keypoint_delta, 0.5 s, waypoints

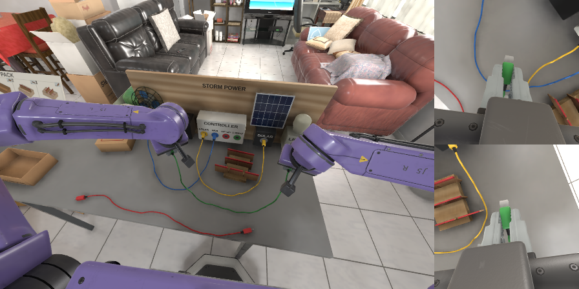R 229 424 274, 17 91 38, 91 0 -41, 14. L -159 428 344, -23 90 36, 85 1 52, 14. Base. Camera 616, 0 76 65, 100 0 0

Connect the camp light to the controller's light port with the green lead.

R601560581491500497469499516 L701546546528501500546501527 B500500500
